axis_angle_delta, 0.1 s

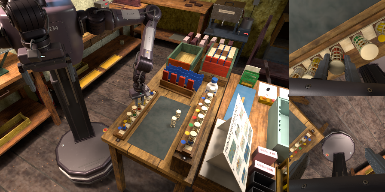R 442 -13 494, 0 0 -100, 0 -100 0, 110. L 270 369 80, 0 0 -100, 1 -100 0, 26. Base. Camera 986 46 864, -66 33 -68, 43 90 2

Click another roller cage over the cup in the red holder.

right position: 0.2 0.2 0.0; rotation: -0.84 0.55 0.03 0.2
left position: 0.1 0.1 -0.1; rotation: -0.64 0.77 -0.02 0.1; gripper: 3.9
base: 0.0 0.0 0.0
